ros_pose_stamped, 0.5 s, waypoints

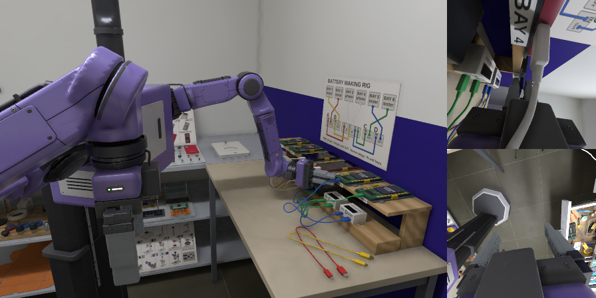R 279 -360 315, 0 0 -100, 42 -91 0, 94. L 636 339 148, 94 -34 -2, 1 -2 100, 14. Base. Camera 479 -655 556, -22 93 -30, 97 22 -1
right_pose: {position: {x: 0.2794, y: -0.3599, z: 0.3146}, orientation: {x: -0.976, y: -0.216, z: -0.001, w: 0.001}}
right_gripper: {position: 0.0940}
left_pose: {position: {x: 0.6355, y: 0.3394, z: 0.1477}, orientation: {x: 0.586, y: 0.406, z: 0.406, w: 0.572}}
left_gripper: {position: 0.0139}
base: {forward: 0.0000, left: 0.0000, turn_left: 0.000}

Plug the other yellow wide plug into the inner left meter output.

right_pose: {position: {x: 0.2790, y: -0.3600, z: 0.3145}, orientation: {x: -0.978, y: -0.210, z: -0.001, w: 0.002}}
left_pose: {position: {x: 0.6032, y: 0.3528, z: 0.1525}, orientation: {x: 0.586, y: 0.407, z: 0.406, w: 0.571}}
base: {forward: -0.0001, left: 0.0000, turn_left: 0.000}
